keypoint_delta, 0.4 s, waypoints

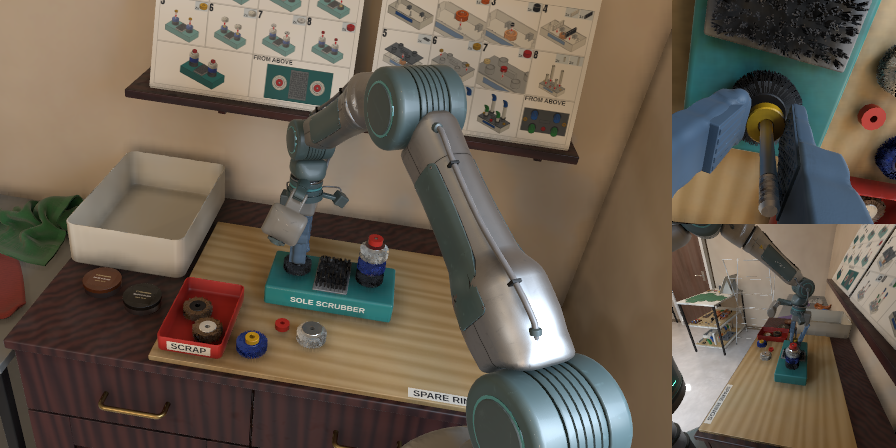R 5 747 1037, -1 99 -10, -13 -10 -99, 24. Camera 855, 6 54 84, 99 -11 0

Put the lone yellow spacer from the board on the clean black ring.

R500510500502501511499498489
